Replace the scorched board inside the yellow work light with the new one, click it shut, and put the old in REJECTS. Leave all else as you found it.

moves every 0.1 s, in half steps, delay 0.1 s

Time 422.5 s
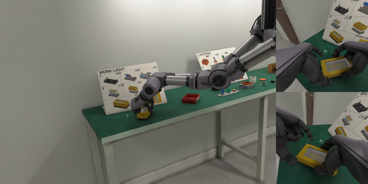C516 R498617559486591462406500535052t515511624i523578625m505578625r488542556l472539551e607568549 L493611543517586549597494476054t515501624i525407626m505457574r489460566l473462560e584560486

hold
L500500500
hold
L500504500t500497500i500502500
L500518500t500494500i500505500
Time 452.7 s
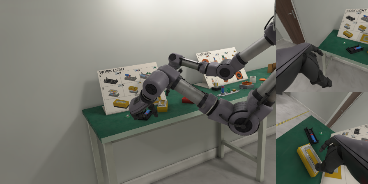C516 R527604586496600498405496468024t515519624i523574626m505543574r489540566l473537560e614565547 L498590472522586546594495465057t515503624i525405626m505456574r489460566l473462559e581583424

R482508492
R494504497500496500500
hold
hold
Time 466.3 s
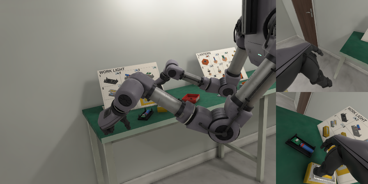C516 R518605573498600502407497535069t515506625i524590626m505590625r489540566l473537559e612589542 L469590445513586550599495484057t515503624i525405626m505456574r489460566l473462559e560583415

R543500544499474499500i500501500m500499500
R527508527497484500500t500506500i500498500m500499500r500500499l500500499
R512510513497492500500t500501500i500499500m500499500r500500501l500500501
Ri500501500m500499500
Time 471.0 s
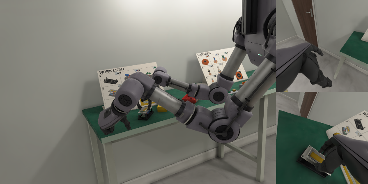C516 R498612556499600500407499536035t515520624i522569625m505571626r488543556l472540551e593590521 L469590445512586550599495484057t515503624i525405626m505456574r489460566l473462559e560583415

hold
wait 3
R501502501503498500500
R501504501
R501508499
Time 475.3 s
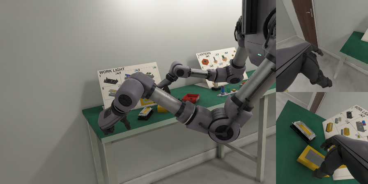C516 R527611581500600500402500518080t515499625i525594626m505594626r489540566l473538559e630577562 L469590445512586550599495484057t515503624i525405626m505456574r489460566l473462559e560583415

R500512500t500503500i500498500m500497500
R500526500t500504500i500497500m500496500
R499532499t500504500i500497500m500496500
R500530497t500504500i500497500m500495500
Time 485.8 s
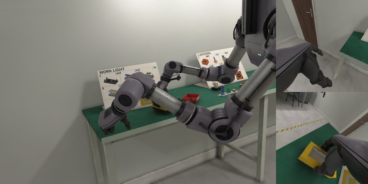C516 R524613568501600501420501440051t515509624i523576625m505576625r488543556l472541551e619576563 L469590445512586550599495484057t515503624i525405626m505456574r489460566l473462559e560583415

R501514501
R499512501
R499508501
hold
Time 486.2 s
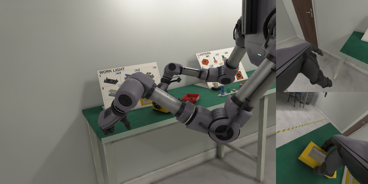C516 R525616569501600500421501439051t515509624i523576625m505576625r488543556l472541551e618577562 L469590445512586550599495484057t515503624i525405626m505456574r489460566l473462559e560583415

hold
R500502500t502523497i499490498m500490497
R500504500t500499500i500499500m500499500
R500502500i500501500m500501500
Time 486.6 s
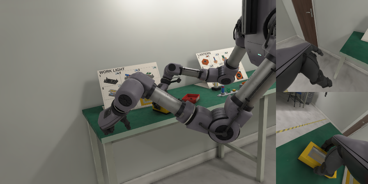C516 R524617569501600500421501439052t516509624i523576625m505576624r488543556l472541551e618577562 L469590445512586550599495484057t515503624i525405626m505456574r489460566l473462559e560583415

hold
R503500500t500501500i500501500m500501500
R500498500t500501500i500501500m500501500
R500496500t500497500i500505500m500505500
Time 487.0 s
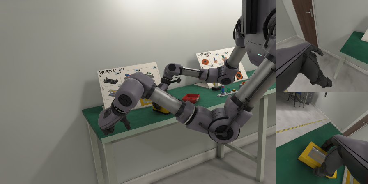C516 R525617569501600500420501439056t515506624i523578625m505578625r488543556l472541551e618577562 L469590445512586550599495484057t515503624i525405626m505456574r489460566l473462559e560583415

R500490500t500496500i501510500m500510500r500498505l500498504
R500472500t500495500i501511500m500511501r500499505l501497505
R500454500t500495500i501511500m500511501r500499505l501498506
R503434500t500494500i501510500m500510500r500499505l500499505
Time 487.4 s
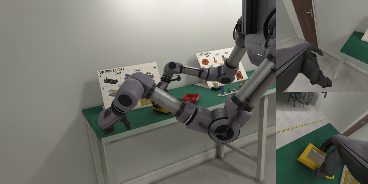C516 R525613569501600501420501439071t515502624i524588625m505588625r488542560l473538555e618576563 L469590445512586550599495484057t515503624i525405626m505456574r489460566l473462559e560583415

R507420496t500493500i501509500m500510500r500499505
R522416488r500499504l500500502
R536420480500500500500m500503500l500500501
R551432472
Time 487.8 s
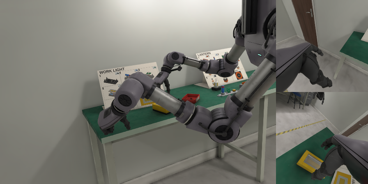C516 R527597567501600501420501439089t515494624i525599625m505599625r489541565l473538559e621568571 L469590445512586550599495484057t515503624i525405626m505456574r489460566l473462559e560583415

R555446471
R546462474
R535472482
R523480484
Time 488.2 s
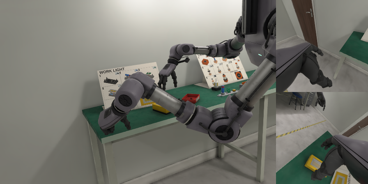C516 R537586561501600502420502439090t515494624i525599625m505599625r489540566l473538559e635545585 L469590445513586550599495484057t515503624i525405626m505456574r489460566l473462559e560583415

R513490491
hold
hold
hold
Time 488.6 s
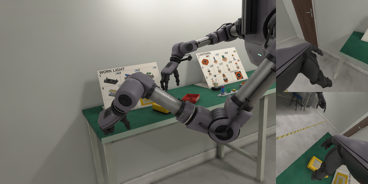C516 R540584560501600501421501439090t515494624i525599625m505599625r489540566l473538559e636520592 L469590445512586550599495484057t515503624i525405626m505456574r489460566l473462559e560583415

hold
hold
hold
hold
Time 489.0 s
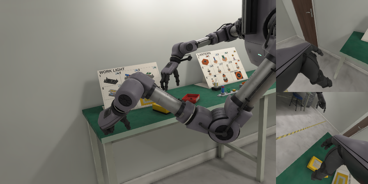C516 R540584560501600501420501439090t515494624i525599625m505599625r489540566l473538559e636520592 L469590445512586550599495484057t515503624i525405626m505456574r489460566l473462559e560583415

hold
hold
hold
hold
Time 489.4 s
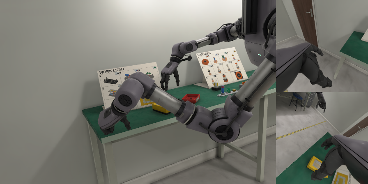C516 R540584560501600501420501439090t515494624i525599625m505599625r489540566l473538559e636520592 L469590445512586550599495484057t515503624i525405626m505456574r489460566l473462559e560583415

hold
hold
hold
hold
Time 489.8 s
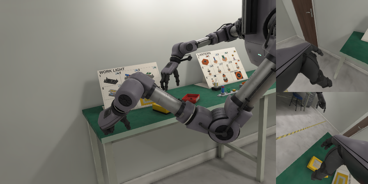C516 R540584560501600501420501439090t515494624i525599625m505599625r489540566l473538559e636520592 L469590445512586550599495484057t515503624i525405626m505456574r489460566l473462559e560583415

done
